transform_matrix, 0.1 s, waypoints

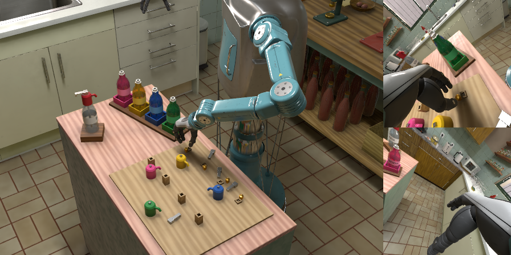R 357 -426 1124, 0 0 -100, 100 0 0, 96, tips 15 -12 123, 21 106 124, 4 106 125. L 361 322 944, 0 0 -100, -64 77 0, 26, tips 15 -26 125, 24 -68 125, 6 -67 125. Base. Camera 609 1622 2098, -16 -76 -63, -98 20 0
right matrix: 0.000 1.000 0.000 0.357 1.000 0.000 0.000 -0.426 0.000 0.000 -1.000 1.124; gripper: 0.096; thumb: 0.015 -0.012 0.123; index: 0.021 0.106 0.124; middle: 0.004 0.106 0.125
left matrix: -0.770 -0.638 0.005 0.361 -0.638 0.770 0.004 0.322 -0.006 0.000 -1.000 0.944; gripper: 0.026; thumb: 0.015 -0.026 0.125; index: 0.024 -0.068 0.125; middle: 0.006 -0.067 0.125
base: 0.000 0.000 0.000

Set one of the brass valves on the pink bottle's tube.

left matrix: -0.772 -0.636 0.003 0.361 -0.636 0.772 0.004 0.322 -0.005 0.002 -1.000 0.942; thumb: 0.015 -0.026 0.124
base: 0.000 -0.001 -0.001
